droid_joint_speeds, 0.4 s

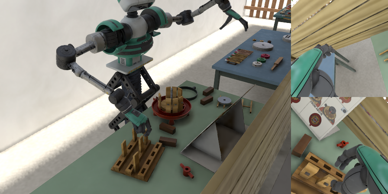R joints 101 95 -122 105 88 -28 -7, 429 -443 910, 4 2 -100, 97 25 4, 31, tips 15 24 124, 23 70 126, 7 69 125, -10 40 66, -22 39 59. L joints 56 76 -23 101 65 -91 33, 484 457 1193, -1 0 -100, -94 -34 1, 96, tips 15 32 111, 21 -125 111, 4 -125 113, -12 -126 108, -30 -122 88. Torso joints 325. Base. Camera 1064 -1177 1695, -54 66 -52, 78 62 -3

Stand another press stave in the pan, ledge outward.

[-0.01, 0.03, 0.01, -0.03, 0.10, -0.02, -0.14, 0.68, 0.000, 0.000, 0.000, 0.000, 0.000, 0.000, 0.000, 0.000, 0.000, 0.000, 0.000, 0.000, 0.000, 0.000, 0.000, 0.00, 0.00, 0.00, 0.00, 0.00, 0.00, 0.00, 0.00, 0.000, 0.000, 0.000, 0.000, 0.000, 0.000, 0.000, 0.000, 0.000, 0.000, 0.000, 0.000, 0.000, 0.000, 0.000, 0.000, 0.000, 0.000, 0.000]
